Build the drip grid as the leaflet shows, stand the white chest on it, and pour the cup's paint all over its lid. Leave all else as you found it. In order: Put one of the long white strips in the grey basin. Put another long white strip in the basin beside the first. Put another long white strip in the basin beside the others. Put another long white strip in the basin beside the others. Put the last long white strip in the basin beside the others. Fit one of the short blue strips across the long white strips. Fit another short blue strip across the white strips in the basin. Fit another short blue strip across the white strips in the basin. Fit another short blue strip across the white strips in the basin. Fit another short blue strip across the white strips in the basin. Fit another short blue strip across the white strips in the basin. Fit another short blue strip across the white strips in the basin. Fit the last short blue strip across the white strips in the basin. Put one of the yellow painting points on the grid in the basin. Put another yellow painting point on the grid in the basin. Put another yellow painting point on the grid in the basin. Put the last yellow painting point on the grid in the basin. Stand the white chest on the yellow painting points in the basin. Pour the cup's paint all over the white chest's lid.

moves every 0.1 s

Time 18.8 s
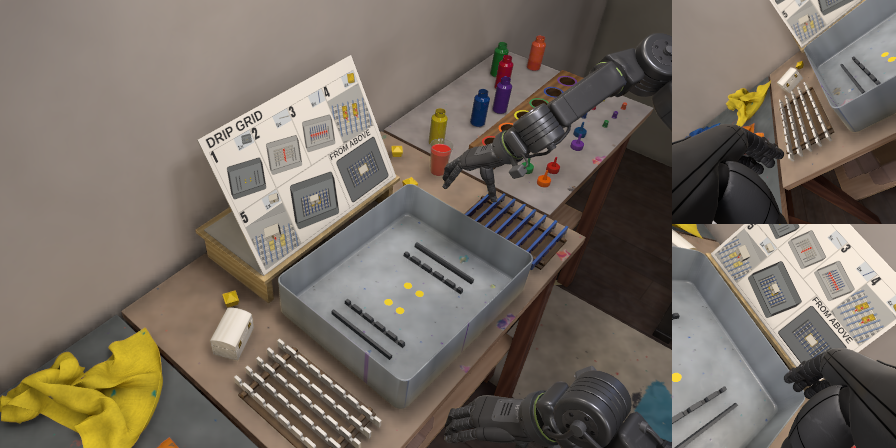C545 R569716486500600500411500545081t513490603i518589604m503590605r489590602l476588586e654663517 L555714352500600500589500455081t513510603i518411604m503410605r489410602l476412586e624703294

R501499500 L501499500
hold
R501497500
R502494501e500495500 L502500501e502496500
R502491501e500492500 Le503492499
R502488501e499488500 Le505489499
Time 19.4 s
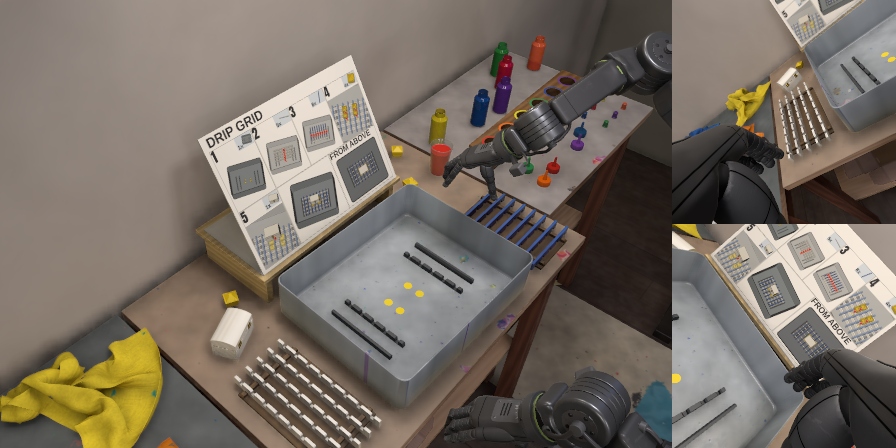C545 R569714486500600500411500545081t513490603i518589604m503590605r489590602l476588586e654661517 L555714352500600500589500455081t513510603i518411604m503410605r489410602l476412586e624702294

R502486500e499486500 Le505488499
R501483500e499484500 Le506487499
R501481500e499482500 Le506485499
R501479501e499479500 Le506484499
R502477501e499477500 Le507482499
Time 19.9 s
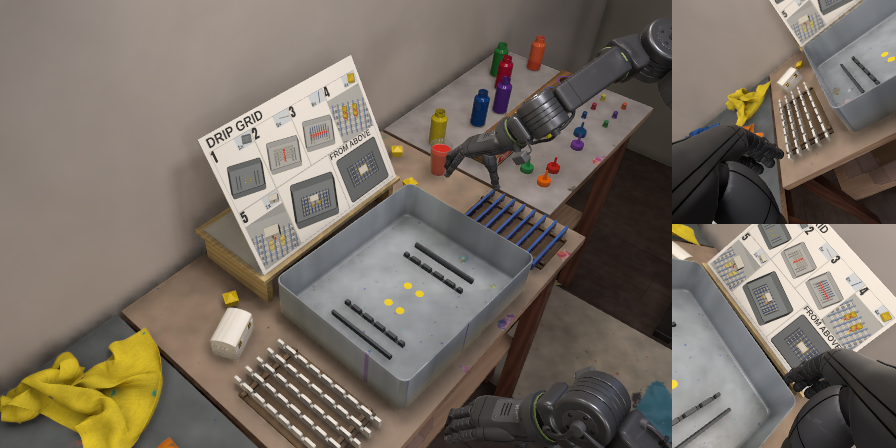C545 R569707486500600500411500545081t513490603i518589604m503590605r489590602l476588586e654654517 L555714352500600500589500455081t513510603i518411604m503410605r489410602l476412586e627696293

R502475501e500475500 Le507480499
R502473500e499475500 Le507479499
R501472500e499473499 L501500500e506478499
R501472500e499473499 Le506479499
R501472500e500473499 Le505479500
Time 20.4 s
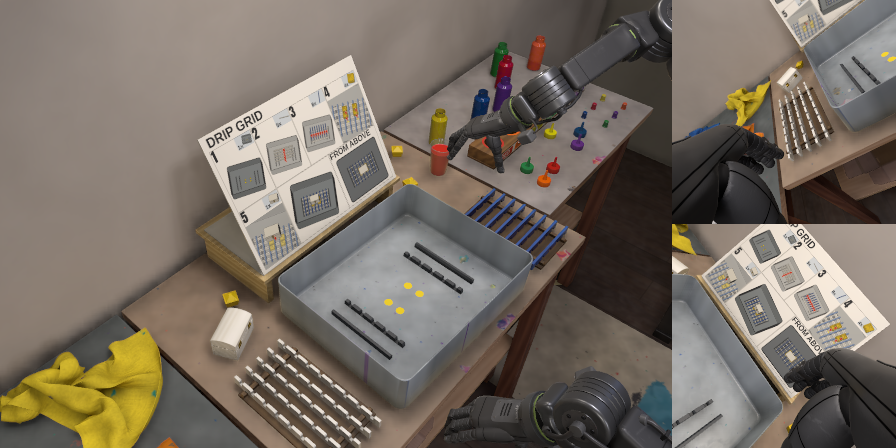C545 R569696486500600500411500545081t513490603i518589604m503590605r489590602l476588586e654643517 L555714352500600500589500455081t513510603i518411604m503410605r489410602l476412586e630687293

R502471501e500474500 Le504479500
R502471501e500474500 Le504479500
R502472501e500474500 Le503478500
R501474500e499475500 Le503478500
R501475500e499475500 Le502477500
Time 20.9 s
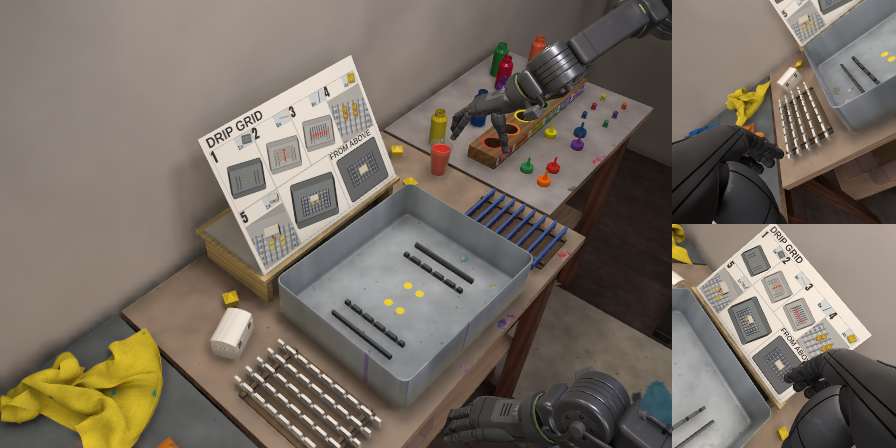C545 R569684486500600500411500545081t513490603i518589604m503590605r489590602l476588586e654632517 L555715352500600500589500455081t513510603i518411604m503410605r489410602l476412586e632678293

R501477500e499475500 Le501476500
R502478501e499477500 L502498500e501478500
R502481501e499480500 Le500481500
R502483501e499484500 Le500485500
R501486500e499487500 Le499488500
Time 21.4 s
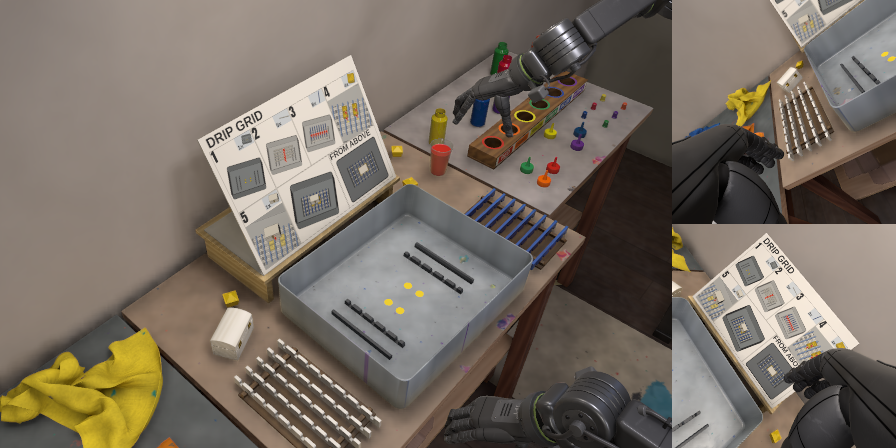C545 R569675486500600500411500545081t513490603i518589604m503590605r489590602l476588586e654622517 L555714352500600500589500455081t513510603i518411604m503410605r489410602l476412586e633669293

R501488500e499490500
R501491500e499492499
L501498501
R502497501
hold
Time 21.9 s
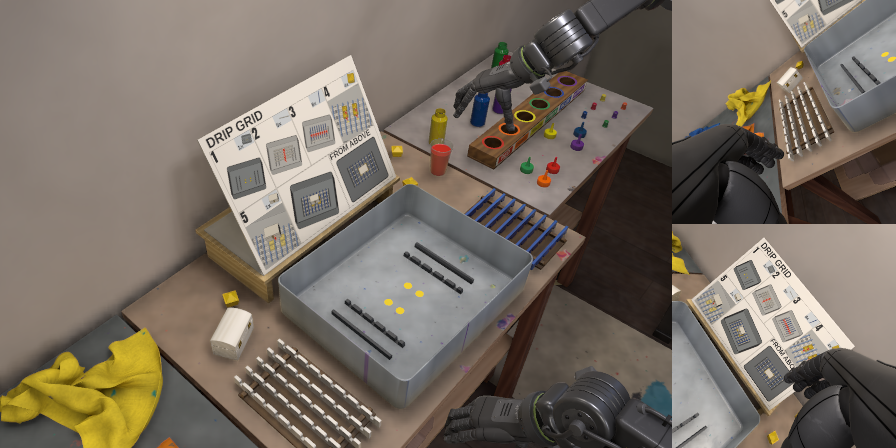C545 R569672486500600500411500545081t513490603i518589604m503590605r489590602l476588586e653619517 L555714352500600500589500455081t513510603i518411604m503410605r489410602l476412586e633667293

hold
B501502498
B504509494
B508520487
B512531480
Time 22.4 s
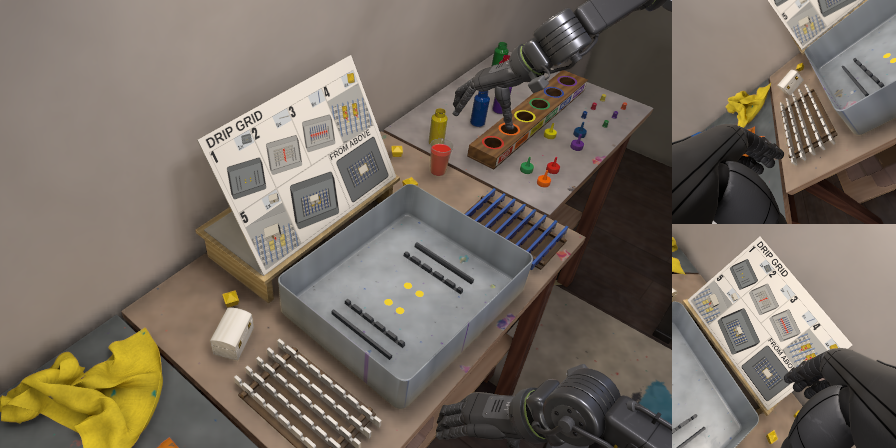C545 R568672487500600500411500547081t513490603i518589604m503590605r489590602l476588586e652619515 L552713353500600500588500453081t513510603i518411604m503410605r489410602l476412586e628667291

B516540474
B519548469
B522554465
B524559462
B525561461
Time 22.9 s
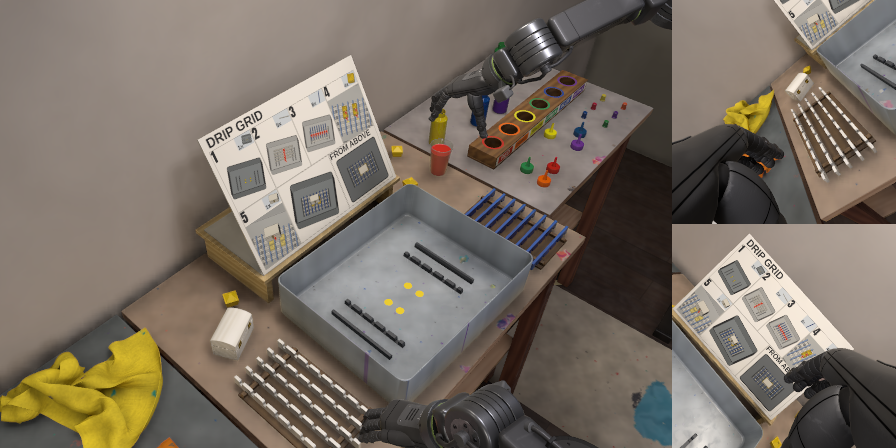C545 R555672481500600500418500557081t513490603i518589604m503590605r489590602l476588586e644619501 L522714351500600500582500442081t513510603i518411604m503410605r489410602l476412586e594667282

B525561460
B525558461
B523555464
B520550468
B517543472
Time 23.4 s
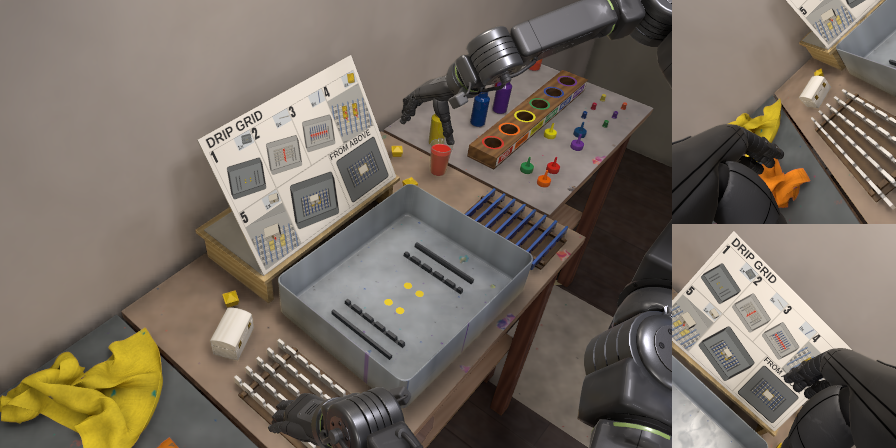C545 R541672478500600500426500567081t513490603i518589604m503590605r489590602l476588586e633619486 L492714353501600500574500432081t513510603i518411604m503410605r489410602l476412586e554667275

B513533478
B509523485
B505513492
hold
hold
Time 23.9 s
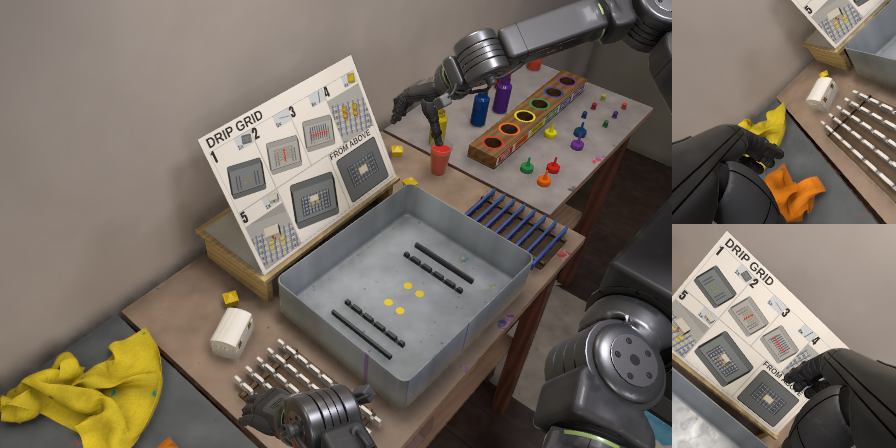C545 R537672477500600500429500570081t513490603i518589604m503590605r489590602l476588586e628619481 L483714354500600500571500430081t513510603i518411604m503410605r489410602l476412586e539667274

hold
hold
hold
hold
R501501498498500500500
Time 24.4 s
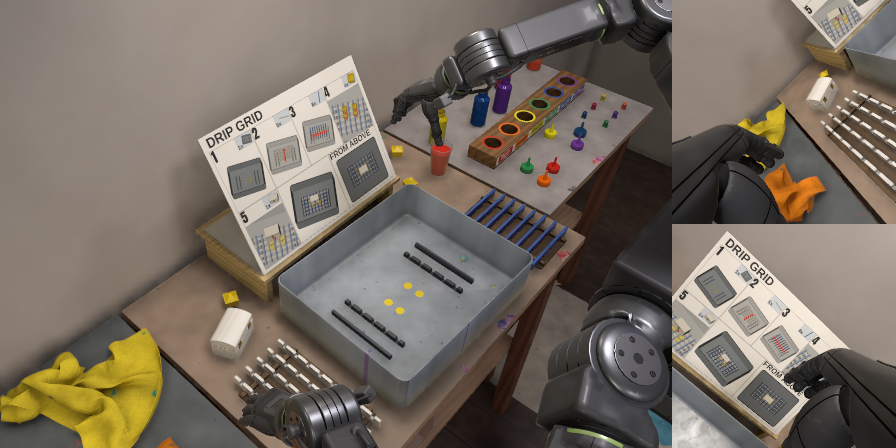C545 R537672477500600500429500570081t513490603i518589604m503590605r489590602l476588586e628619480 L483714354500600500571500430081t513510603i518411604m503410605r489410602l476412586e539667274

R501504492495499501500
R500509482489499501500
R497515470482498501500
R495519458474497502500e494525509
R495520449467497502500e494534512
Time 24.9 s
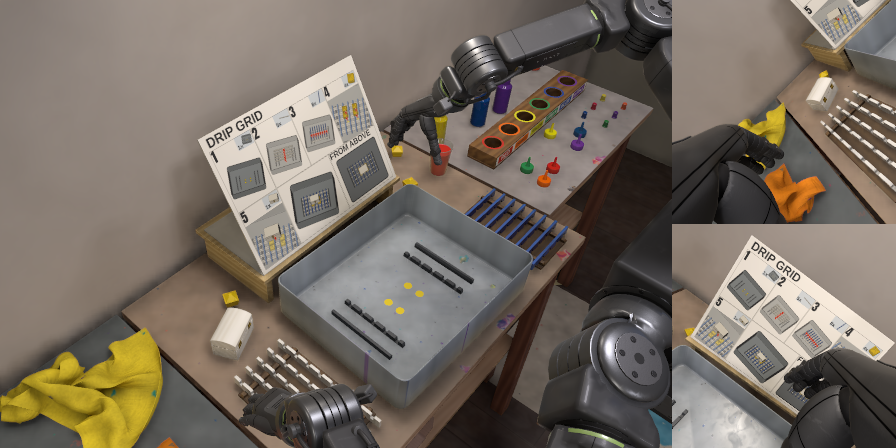C545 R536677468499598482427512568081t513490603i518589604m503590605r489590602l476588586e626623482 L483714354500600500571500430081t513510603i518411604m503410605r489410602l476412586e539667274

R498519442460498502500e496541514
R502517438454499501500e498547514
R505513438449500500500e502554514
R507507441444503499500e504561512
R508500448439506498500
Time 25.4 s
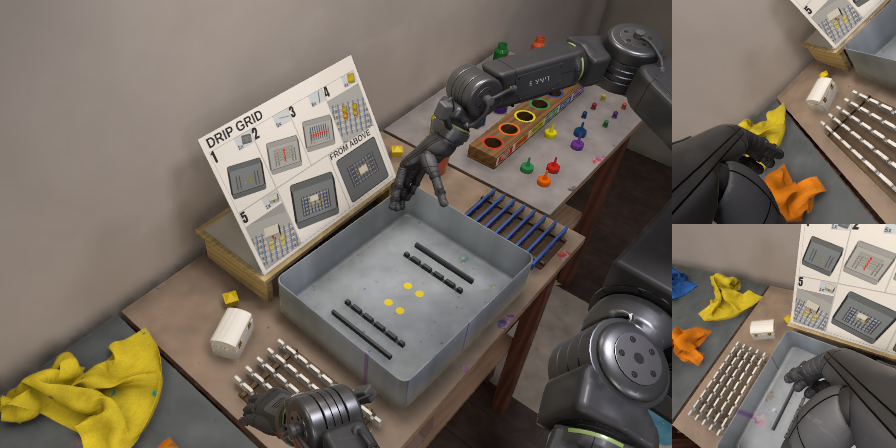C545 R535682438498559420427554542081t513490603i518589604m503590605r489590602l476588586e626643488 L483714354500600500571500430081t513510603i518411604m503410605r489410602l476412586e539667274

R509492459436510497500
R508485474433514495500
R507480493431518494500
R505481514430522492500
R505488535430525489500
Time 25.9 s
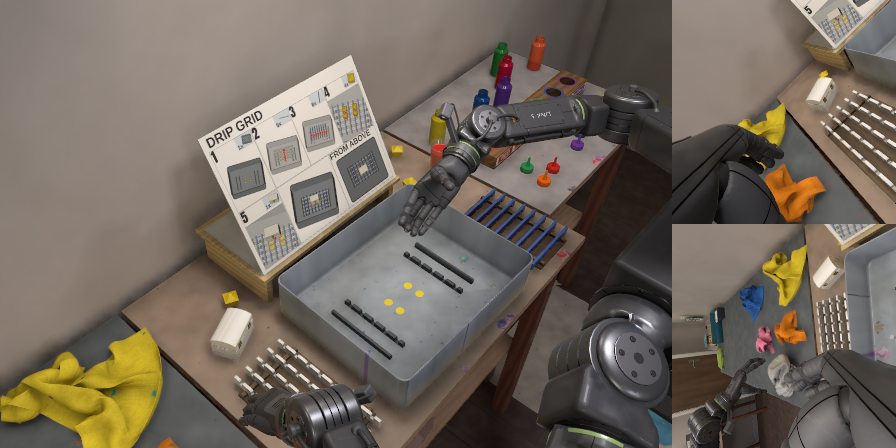C545 R537674429479477405435576496081t513490603i518589604m503590605r489590602l476588586e635672489 L483714354500600500571500430081t513510603i518411604m503410605r489410602l476412586e539667274

R506500554431528486500
R510516570432531482500e552559477
R516533584432534478500e558550473
R525548598429536473500e563539471
R538561615420540467500e567526471
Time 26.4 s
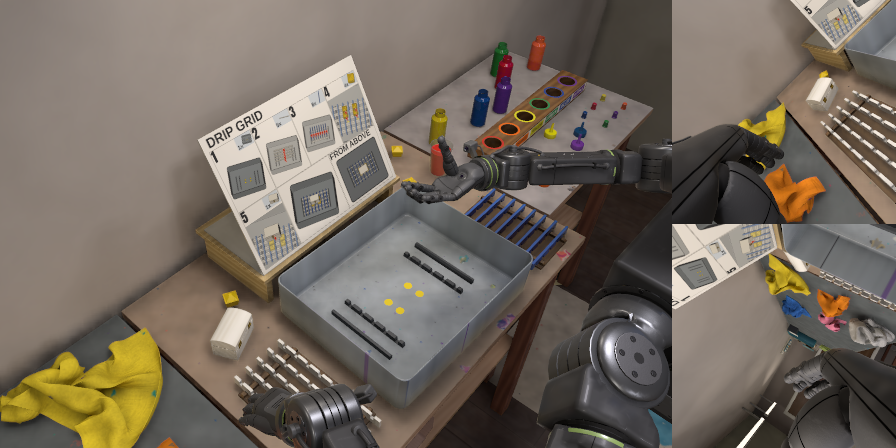C545 R540679461436426482440563451081t513490603i518589604m503590605r489590602l476588586e658696479 L483714354500600500571500430081t513510603i518411604m503410605r489410602l476412586e539667274

R556568626408542463500
R572567621400542464500
R581556599400541471500
R581541569407540479500e547476492
R576527540415538484500e538473495
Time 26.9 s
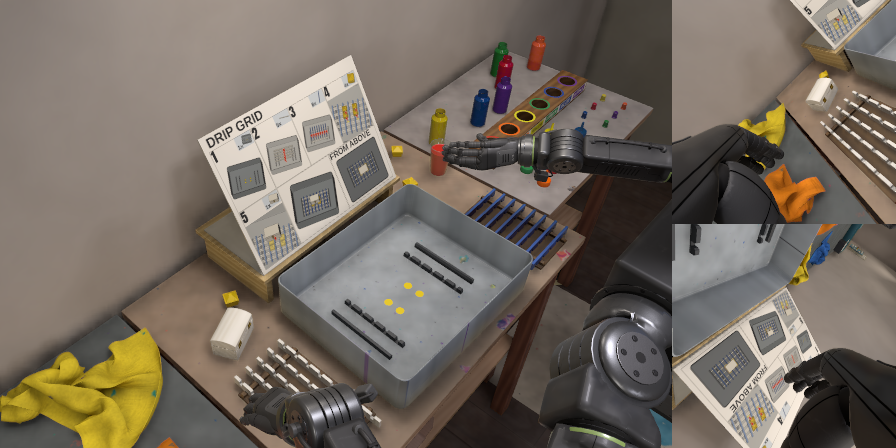C545 R571709512444528578418501442081t513490603i518589604m503590605r489590602l476588586e684693472 L483714355500600500571500430081t513510603i518411604m503410605r489410602l476412586e539667274

R568515518424537488500e531471498
R560506501432535489500e526471499
R552500489441532489500e521472500
R545494482449529490500e516472501
R537491478457525490500e513475501
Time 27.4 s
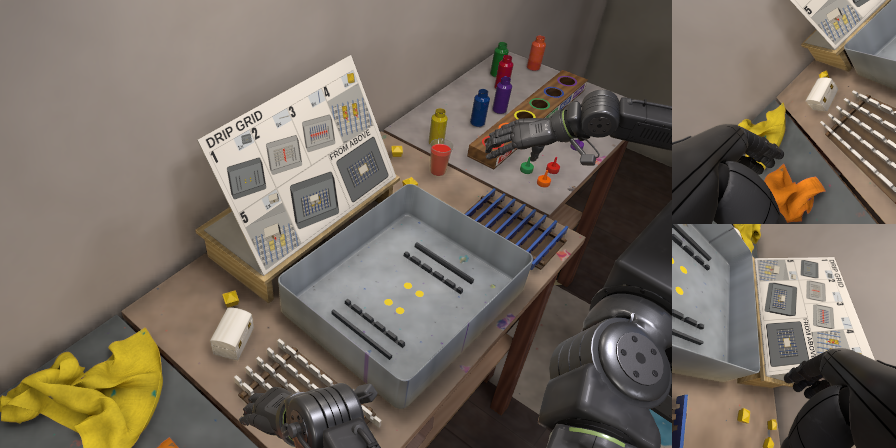C545 R596713510484592536401484498081t513490603i518589604m503590605r489590602l476588586e695681471 L483714355500600500571500430081t513510603i518411604m503410605r489410602l476412586e539667274

R531489477464522490500e511478501
R524489479471518491500
R519491482478514492500
R513492487484510494500
R508495492
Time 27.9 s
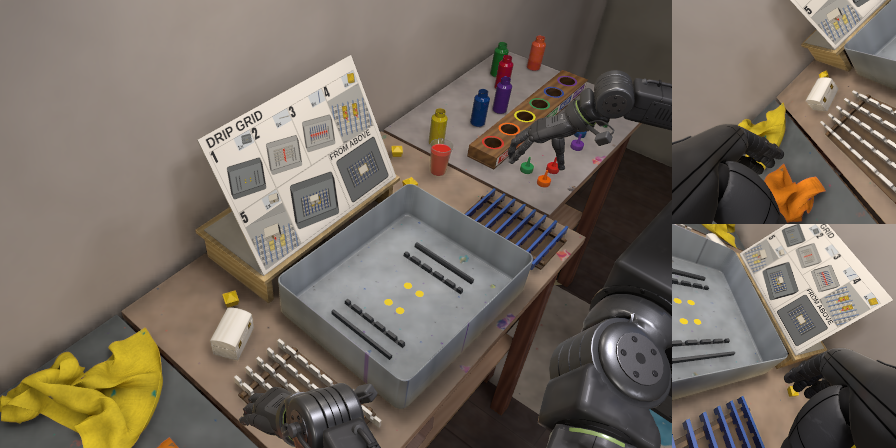C545 R605710501499600502403499524081t513490603i518589604m503590605r489590602l476588586e698673472 L483714354500600500571500430081t513510603i518411604m503410605r489410602l476412586e539667274

R504497495495502498500
hold
hold
hold
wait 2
R502499500
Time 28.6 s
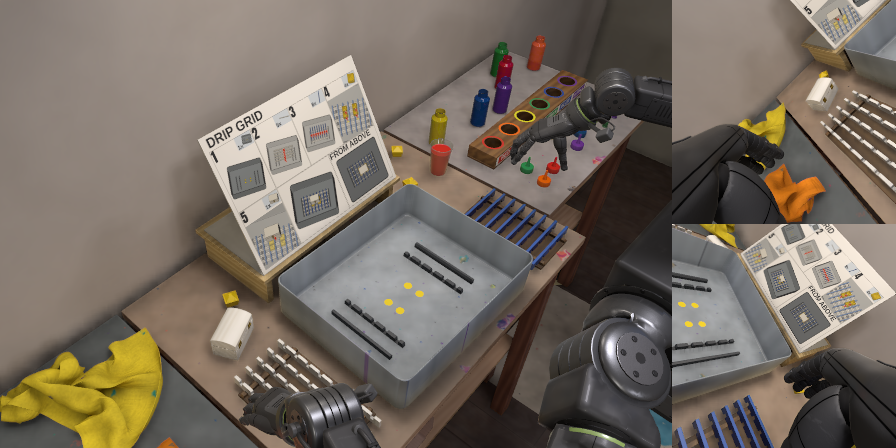C545 R605709500500600500403500525081t513490603i518589604m503590605r489590602l476588586e698672472 L483714355500600500571500430081t513510603i518411604m503410605r489410602l476412586e539667274

hold
R502499499
hold
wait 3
Lr500503501
Li501500500m501500500r500520500l501510505
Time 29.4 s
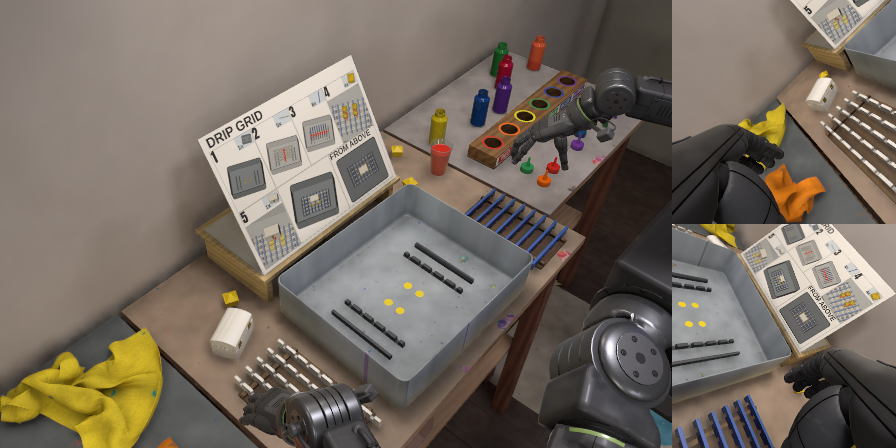C545 R606709500500600500403500525081t513490603i518589604m503590605r489590602l476588586e698672472 L483714355500600500571500430081t513510603i518411604m503410605r489410602l476412586e539667274

Li502500500r501549484l504536503
Lm502500500r502552463l506554484
Lr502535457l505544462
hold
Ll501503479
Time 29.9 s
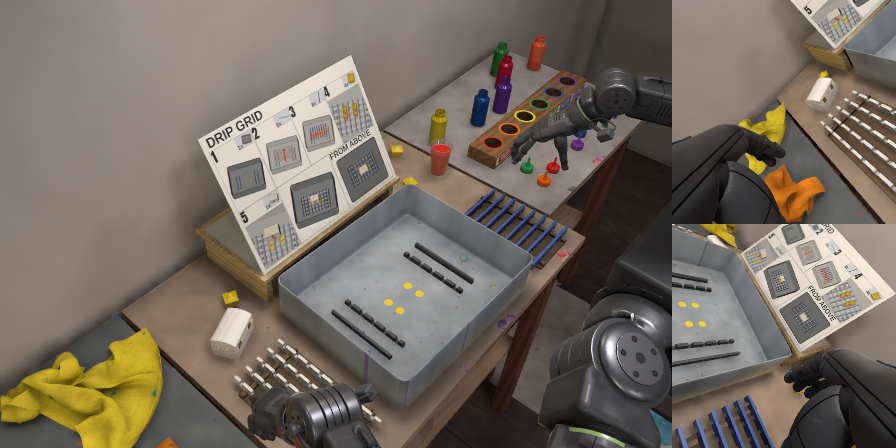C545 R606709500500600500403500525081t513490603i518589604m503590605r489590602l476588586e698672472 L483714355500600500571500430081t513510603i520411604m505410605r491467562l482468558e539667274

Ll500499493
Lr500500498
Lr500500498l500499497e503512501
Le505523503
Lr500500498l500500499e507533505
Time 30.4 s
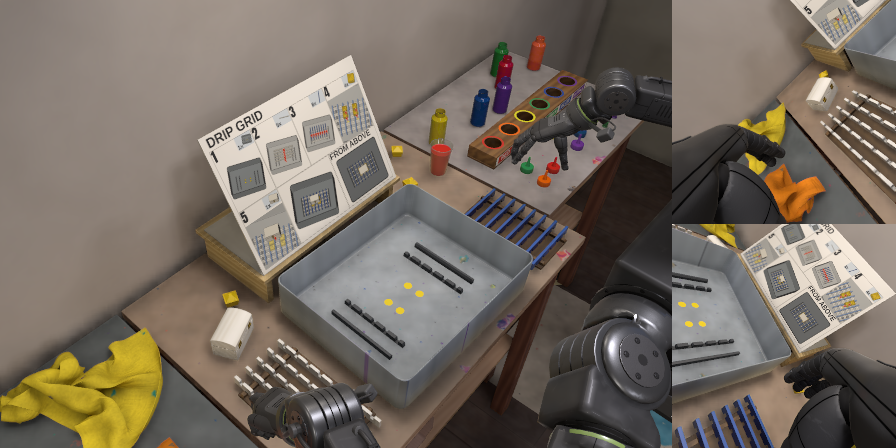C545 R606709500500600500403500525081t513490603i518589604m503590605r489590602l476588586e698672472 L483714354500600500571500430081t513511603i520411604m505410605r492467557l482467550e539670274

Le506535508
Le507538510
Le507540513
L502501502500502500500t500496501i500507501m500504500e505533513
L503504509500507500500t500490501i500513501m500510500e498515508
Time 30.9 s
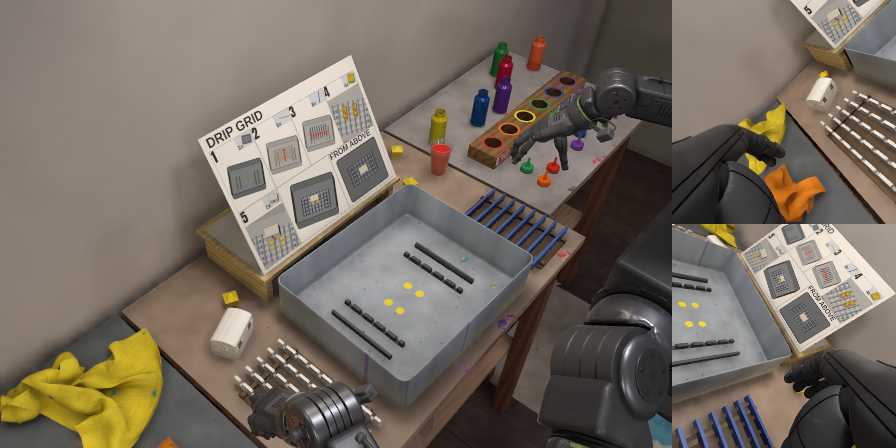C545 R606709500500600500403500525081t513490603i518589604m503590605r489590602l476588586e698672472 L483714354500600500571500430081t513511603i520411604m505410605r492467556l482467550e542686279

L505509517500513500500t500489501i500514501m500512500e490499505
L507512524500518500500t500487500i500512500m500512500e483489504
L508515528500521500500t500488500i500511500m500512500
L509516531500522500500t500488500i500511500m500512500
L508516532501523500500t500486500i500512500m500512500
